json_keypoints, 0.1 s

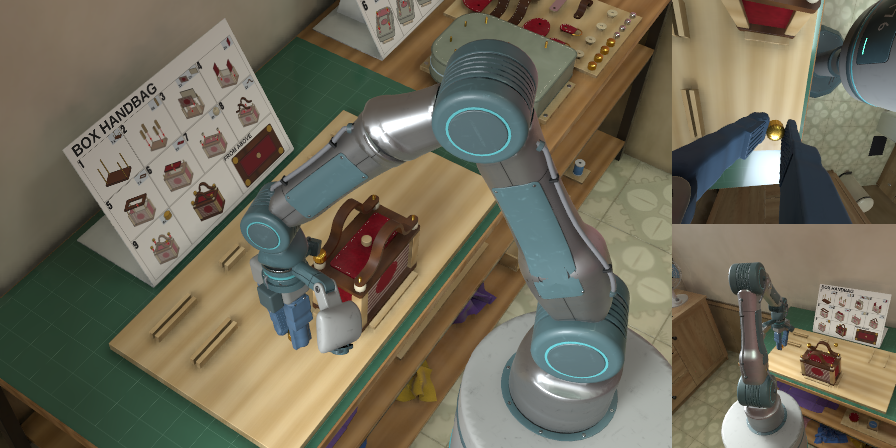R 367 220 149, -17 1 -99, -99 3 17, 20. Camera -260 774 1404, 45 -46 -76, -71 -70 0
{"arm": {"points": [386.8, 218.3, 267.8, 386.5, 219.2, 146.1, 347.1, 220.6, 152.8]}}

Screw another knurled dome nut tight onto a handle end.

{"arm": {"points": [387.8, 199.7, 280.5, 378.2, 195.5, 160.5, 359.6, 188.6, 163.9]}}
